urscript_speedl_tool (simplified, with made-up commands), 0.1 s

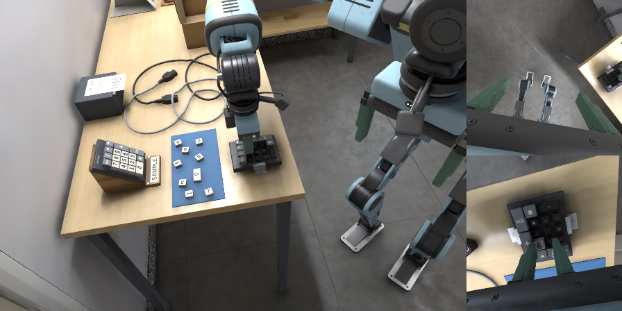R -27 615 545, 0 100 0, 13 0 -99, 26. L 198 392 309, 0 100 0, -68 0 73, 110. Base. Camera 663, -8 77 64, 99 10 0

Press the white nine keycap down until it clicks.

right: speedl(in_tool([-0.001, 0.012, 0.034, 0.00, 0.00, 0.00]), a=5)
right: rq_move(194)
left: speedl(in_tool([0.000, 0.000, 0.000, 0.00, 0.00, 0.00]), a=5)
left: rq_move(0)
set_base([0.000, 0.000, 0.00])
